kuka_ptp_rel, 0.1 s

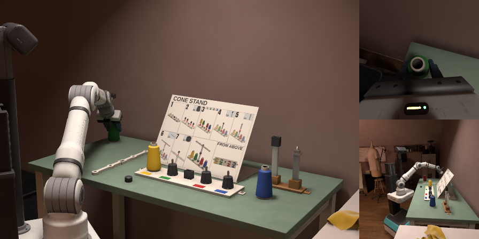R joints -63 45 62 -11 34 17, 451 717 61, 38 52 -76, 80 -60 0, 49. Torso joints 297. Base. Camera -238 -1540 655, 41 89 -23, 91 -42 1

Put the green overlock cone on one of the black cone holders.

PTP_REL {A1 0.17, A2 -0.78, A3 0.11, A4 0.37, A5 0.61, A6 -0.50}
GRIP(39.1)
